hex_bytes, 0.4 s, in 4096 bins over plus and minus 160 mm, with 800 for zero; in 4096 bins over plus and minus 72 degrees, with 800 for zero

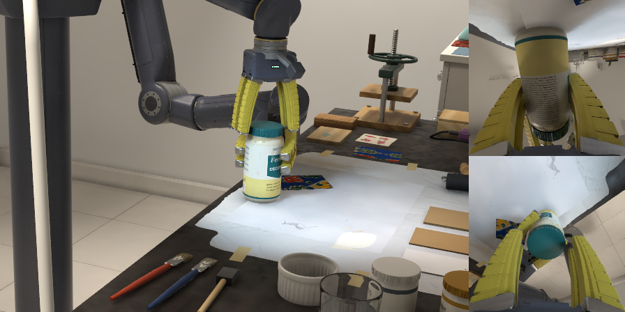R 80 370 1432, 0 100 0, -92 0 -38, 84. L 76 431 1421, -26 26 -93, 96 0 -27, 70. Camera 515, 1 29 96, 100 -5 0

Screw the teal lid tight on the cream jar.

8007FF7738008008003DB800800800800800800130
